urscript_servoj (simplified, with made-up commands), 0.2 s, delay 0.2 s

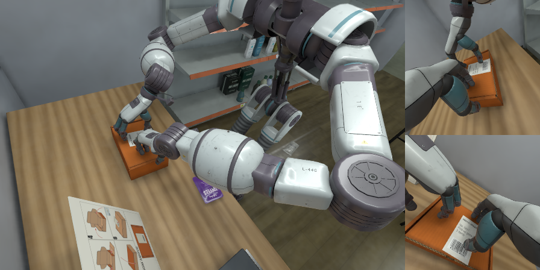R joints 63 44 -62 122 25 -86 67, 626 -110 886, -2 0 -100, 100 -4 -2, 68, tips 21 16 153, 30 108 155, 6 101 154. L joints 101 45 -106 110 82 -31 -8, 617 25 882, 2 -7 -100, -31 95 -7, 51, tips 21 -24 153, 30 -94 155, 6 -97 156. Torso joints 502. Base. Camera 804 499 1562, -46 -51 -73, -83 54 14
right: servoj([1.0953, 0.7625, -1.0774, 2.1305, 0.4348, -1.5039, 1.1726])
right: rq_move(110)
right: set_thumb([0.021, 0.016, 0.153])
right: set_index([0.030, 0.108, 0.155])
right: set_middle([0.006, 0.101, 0.154])
left: servoj([1.7638, 0.7914, -1.8450, 1.9162, 1.4288, -0.5408, -0.1438])
left: rq_move(146)
left: set_thumb([0.021, -0.024, 0.153])
left: set_index([0.030, -0.094, 0.155])
left: set_middle([0.006, -0.097, 0.156])
set_torso([0.502])
set_base([0.000, 0.000, 0.0000])

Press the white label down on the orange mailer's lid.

right: servoj([1.1019, 0.8888, -1.0324, 2.2802, 0.5236, -1.5467, 1.1890])
right: rq_move(108)
right: set_thumb([0.021, 0.014, 0.153])
right: set_index([0.030, 0.103, 0.155])
right: set_middle([0.006, 0.103, 0.154])
left: servoj([1.8418, 0.9484, -1.8514, 2.1054, 1.4370, -0.5947, -0.1148])
left: rq_move(121)
left: set_thumb([0.021, -0.017, 0.154])
left: set_index([0.030, -0.099, 0.155])
left: set_middle([0.006, -0.099, 0.155])
set_base([0.000, 0.000, 0.0001])
